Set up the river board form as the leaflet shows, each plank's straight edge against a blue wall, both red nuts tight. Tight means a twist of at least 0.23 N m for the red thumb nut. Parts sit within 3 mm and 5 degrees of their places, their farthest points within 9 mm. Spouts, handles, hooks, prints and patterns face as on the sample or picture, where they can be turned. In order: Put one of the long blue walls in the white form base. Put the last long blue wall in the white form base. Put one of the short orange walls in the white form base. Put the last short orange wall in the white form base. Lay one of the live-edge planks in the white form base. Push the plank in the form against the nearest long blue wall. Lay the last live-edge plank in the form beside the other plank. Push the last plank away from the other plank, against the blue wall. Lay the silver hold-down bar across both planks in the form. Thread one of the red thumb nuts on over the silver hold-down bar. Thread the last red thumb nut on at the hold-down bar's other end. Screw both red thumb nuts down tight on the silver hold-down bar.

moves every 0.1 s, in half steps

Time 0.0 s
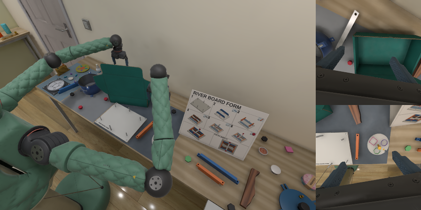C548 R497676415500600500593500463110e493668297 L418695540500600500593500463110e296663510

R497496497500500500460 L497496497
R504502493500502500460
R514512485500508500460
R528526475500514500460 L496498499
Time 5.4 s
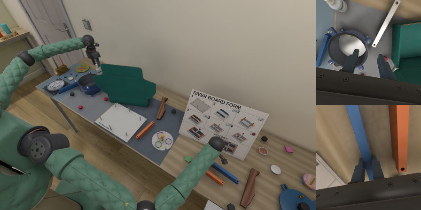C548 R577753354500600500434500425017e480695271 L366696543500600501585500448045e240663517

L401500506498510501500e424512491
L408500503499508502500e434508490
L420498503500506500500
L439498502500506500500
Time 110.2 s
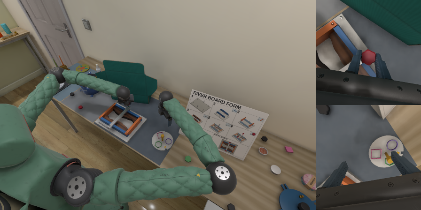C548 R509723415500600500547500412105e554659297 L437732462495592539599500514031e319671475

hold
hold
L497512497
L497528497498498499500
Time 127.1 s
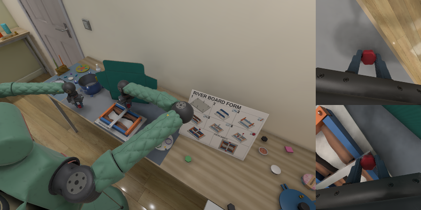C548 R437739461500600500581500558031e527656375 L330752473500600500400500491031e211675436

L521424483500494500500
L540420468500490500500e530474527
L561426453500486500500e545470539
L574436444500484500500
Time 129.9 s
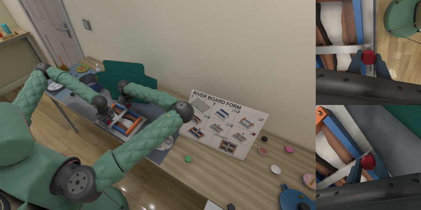C548 R437739461500600500581500559031e527656376 L408732416500600500425500434031e299662475

hold
hold
L499516498
L497532495
L497532495
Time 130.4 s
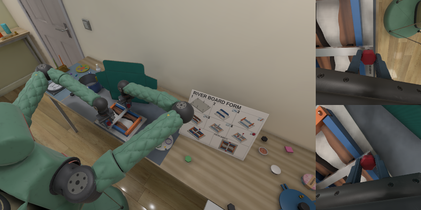C548 R437739461500600500581500559031e527656376 L407736415500600500425500434031e299664475

L499524498e502518501
L501512498
hold
hold
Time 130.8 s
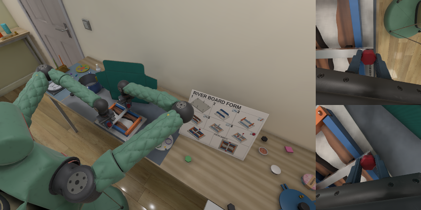C548 R437739461500600500581500559031e527656376 L407739415500600500425500434031e300665476

R501496496500530500500 L501504498500528500500
R501496496500564500500 L501504498500558500500
R501496496500588500500 L501504498500582500500e496504501
R501496496500602500500e494500507 L501504498500600500500
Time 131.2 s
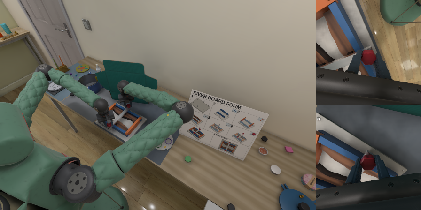C548 R437739461500600500599500512031e527656376 L407739415500600500403500476031e300665475

R501496496500610500500 L499504498500610500500
R501496496500612500500 L499504498500612500500
R501496496500612500500e496500505 L499504498500610500500e500504500
R501496496500612500500 L499504498500610500500
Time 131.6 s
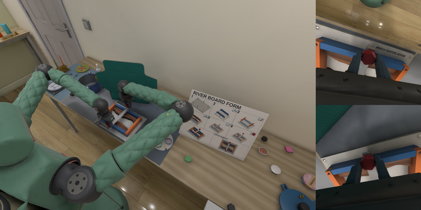C548 R437739461500600500582500442031e527654376 L407739415500600500412500547031e300664475

R501496496502610501500e497496503 L499504498500608500500
R501496496502612501500 L499504498500610500500
R501496496502612501500e495496505 L499504498500610500500e498504501
R501496496502612501500 L499504498500612500500
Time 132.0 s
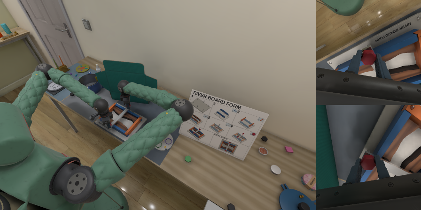C548 R437739461500600500502500400031e526652376 L407739415500600500484500599031e300663475

R501496496502612501500 L499504498500612500500e500504500
R501496496502612501500 L498504499500610500500
R501496496501612498500e494494507 L498504499500610500500e496504501
R501496496501612498500 L498504499500612500500
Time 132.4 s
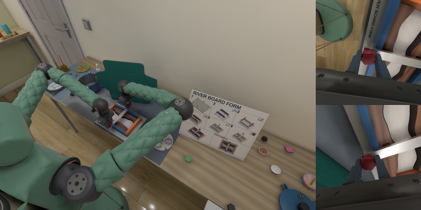C548 R437739460500600500427500431031e526650376 L407739415500600500562500578031e300662475

R501496496501612498500e492492508 L498504499500612500500
R503496497501612498500 L498504499500610500500e496506501
R503496497501612498500 L498504499500608500500
R503496497501612498500e492494508 L498504499500610500500e498506501
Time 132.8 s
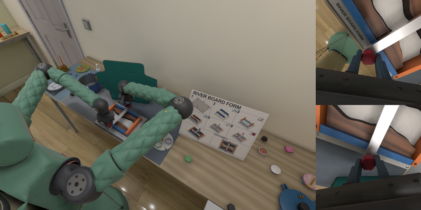C548 R437739460500600500400500509031e525648376 L407739415500600500600500507031e300662475

R503496497501610498500 L498504499500610500500
R503496497500610500500e492488508 L498504499500610500500e496504499
R503496497500610500500 L498504499500608500500
R503496497500612500500 L500504500500610500500
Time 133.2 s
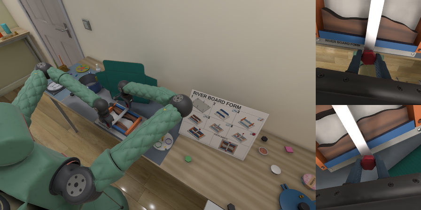C548 R437739461500600501439499579031e524644377 L407739415500600500573500432031e300661475

R503496497498612499500 L500504500500610500500e500506500
R503496497498610499500 L500504500500610500500
R501496496500596500500e489490509 L498504499500610500500
R503496497500576500500 L500504500500606500500
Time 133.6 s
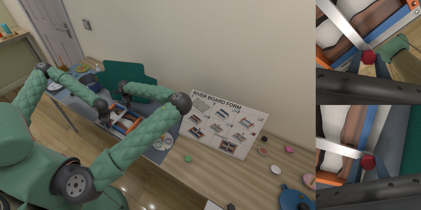C548 R437740461500600501510499600031e522641377 L407739415500600500499500400031e300661475

R503496497500544500500 L501504498500590500500e498504501
R503496497500516500513 L501504498500572500513
L501504498500540500500
L499504498500514500500
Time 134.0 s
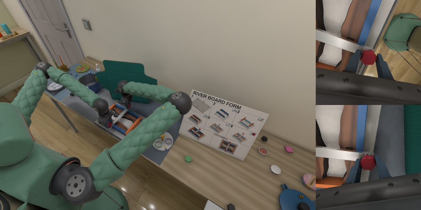C548 R437740460500600500522500598043e522640377 L407740415500600500458500409044e300660475

hold
R499496498500496500500 L499498498500494500500
R497496497500472500500 L499496498500460500500
R496498499501446498500 L498496499500424500500e496504501
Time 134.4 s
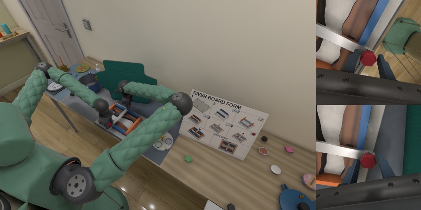C548 R438739460500600500508500600044e523641376 L408740415500600500476500403044e300661475

R496498499501420498500 L498498499500402500500
R498498499500400500500e502522507 L499498498500394500500
R501498498500396500500 L499498498500392500500
R499496498500394500500 L499496498500390500500
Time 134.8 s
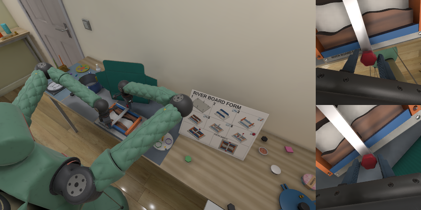C548 R438739460500600500438500579044e524644376 L407740415500600500554500416044e300661475

R499498498500394500500e500522508 L499498498500390500500e498506499
R499498498501392498500 L498498499500392500500
R498496499501390498500 L498496499500390500500
R498498499500392500500e500522508 L499496498500388500500e498510499
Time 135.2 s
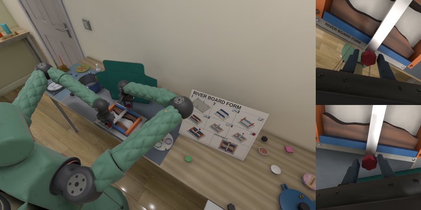C548 R438739460500600500400500509044e525647376 L407740415500600500599500483044e300662475

R498498499500394500500 L499498498500390500500
R499498498500390500500 L499498498502388501500
R499498498500392500500e498520508 L499498498502390501500e499508502
R499496498500394500500 L499498498501392498500
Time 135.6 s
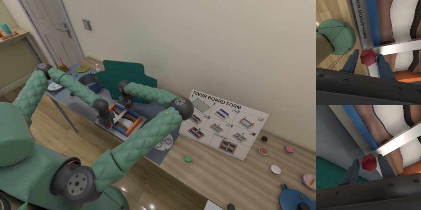C548 R438739460500600500426500433044e526650376 L408740415500600500578500563044e300662475

R496496499500394500500 L498498499501392498500e494510500
R496498499500394500500 L498498499500392500500
R498498499500392500500e498516508 L499496498500390500500e498508501
R499498498500392500500 L499498498500388500500
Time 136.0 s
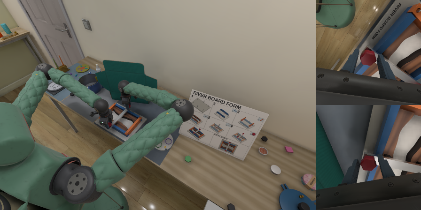C548 R438739461500600500498500400044e526652376 L408740415500600500507500600044e300663475

R499496498501394498500 L499498498500392500500e498510501
R499498498501392498500 L499498498500390500500
R498496499500394500500e498516508 L498496499500392500500e494508498
R499498498500392500500 L498498499500390500500
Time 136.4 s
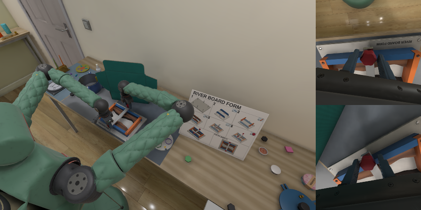C548 R438739460500600500571500430044e527654376 L407740415500600500431500572044e300664475

R498496499500394500500e498514506 L499496498501392498500
R498498499500392500500 L499498498500388500500
R499498498500392500500 L499498498500390500500e500508500
R499498498501396498500e498514506 L499498498500392500500
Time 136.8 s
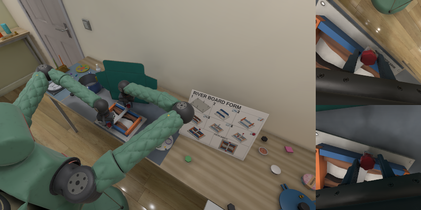C548 R438740460500600500600500504044e527656375 L407740415500600500400500497044e299665475

R499496498501412498500 L499496498500398500500
R496496499498430499500 L499496498500408500500
R498498499498464499500 L498498499500448500500
R498498499500488500500 L498498499500482500500
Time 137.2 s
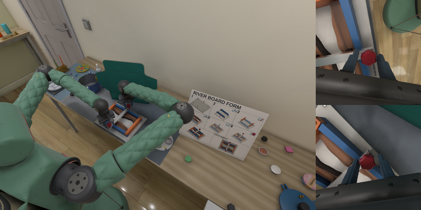C548 R438739460500600500590500545044e527657376 L407740415500600500416500446044e299666476

hold
R499496498500500500460 L499498498500500500460
R499496498500502500460 L499498498500500500460
R498496499500502500460 L499498498500502500460
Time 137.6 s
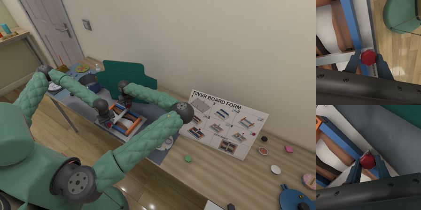C548 R437739460500600500590500545032e527657376 L407740415500600500416500446032e299666476

R500498500502500499468 L499498498500502500462
hold
R500498500500500500500
hold
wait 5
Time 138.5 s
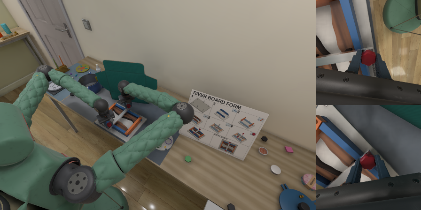C548 R437739460500600500589500545032e527657376 L407740415500600500416500446031e299666476

R500498500501528498500e493498509 L498498499500538500500e498498499
R500498500500558500500 L498498499500578500500
R500498500500584500500 L498498499502600501500
R502498501501600498500e493498509 L498498499500608500500e498500499
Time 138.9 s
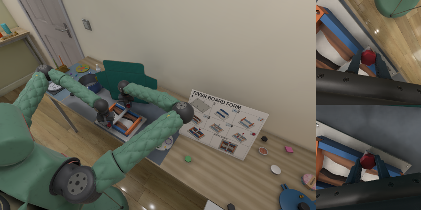C548 R437739460500600500600500499032e527656376 L407740415500600500400500502031e299666476

R502498501500608500500 L498498499500610500500
R502498501500610500500e496498505 L498498499502610501500
R504498501501610498500 L498498499500610500500
R504498501501608498500e494498507 L498498499500608500500e498498501
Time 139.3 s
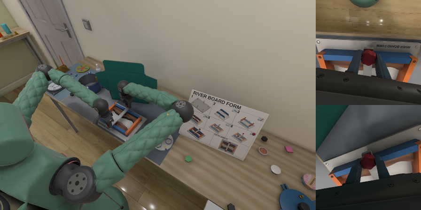C548 R437739460500600500568500427032e527654376 L407740415500600500434500575031e300665475

R504498499500608500500 L498498499501608498500
R504498499500610500500e494496507 L498498499501610498500
R504498499501610498500 L498498499500610500500
R505498497501610498500 L498498499502610501500e500496500
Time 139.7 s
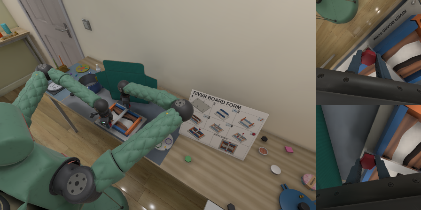C548 R437740461499600500503500400032e526652376 L407740415500600500501500600031e300664475

R505498497501612498500 L498498499502612501500
R505498495501610498500e492494508 L499498498500610500500
R505498495499608498500 L498498499500610500500
R505498495498608499500 L498498499500608500500e501500498
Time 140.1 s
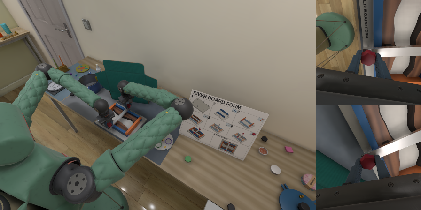C548 R437740461499600501422500437032e525650376 L407740415500600500582500558031e300663475

R504498495500610500500 L498498499500608500500
R504498493498612499500e492492508 L499498498500612500500
R504498493498610499500e491490510 L499498498500612500500e499502498
R502498492498606499500e491496510 L499498498501608498500
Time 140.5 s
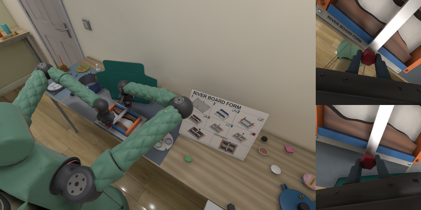C548 R437740461500600501401500515032e525647376 L407740415500600500597500478031e300662475

R502498494498608499500e491494510 L499498498501608498500
R502498494498608501500 L499498498500610500500
R500498494498608501500 L499498498500610500500e496502501
R500498494500610500500 L501498498500610500500
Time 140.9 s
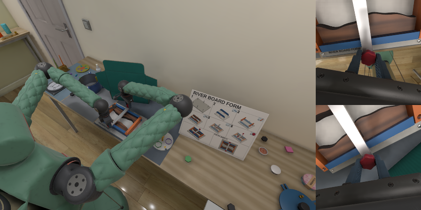C548 R438740461500600500443500582032e524645377 L407740415500600500549500413031e300661475

R500498494500610500500e491494510 L499498498500608500500
R499498496499606502500 L499498498500608500500
R499498496500590500500 L499498498500602500500e500504500
R499498496500570500513 L499498498500590500513
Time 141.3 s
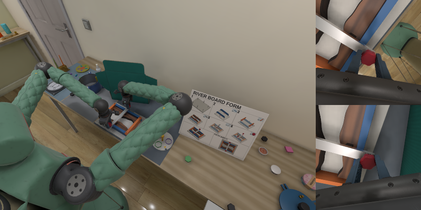C548 R438740460500600500512500599032e523642377 L407740415500600500472500404031e300660475

R499498498500538500500 L499498498500554500500
hold
hold
R499498498500496500500 L498498499500492500500
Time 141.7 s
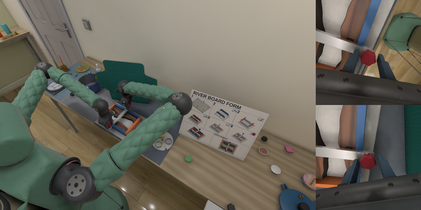C548 R438740460500600500522500597045e523641377 L407740415500600500458500409044e300660475

R499498498500472500500 L498498499500460500500
R498496499500446500500e498514508 L501498498500424500500e500506500
R498496499500420500500 L501498498500402500500
R499496498500400500500e500520506 L499496498500392500500
